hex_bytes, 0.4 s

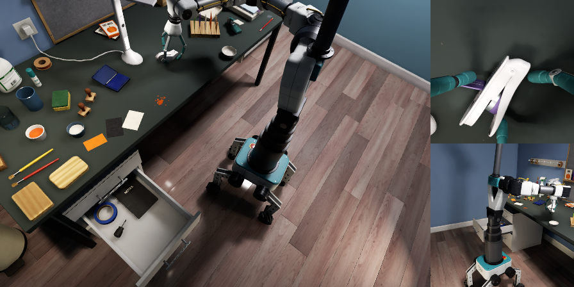R -146 945 1090, -15 98 -11, 65 2 -76, 78, tips 0 -46 200, 39 23 199, -39 23 200. Base. Camera 1719, 9 85 51, 99 -11 0

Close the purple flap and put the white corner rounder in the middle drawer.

79380C81E800800800CC48008AB7F174E79E7E98B07A07E2800800800
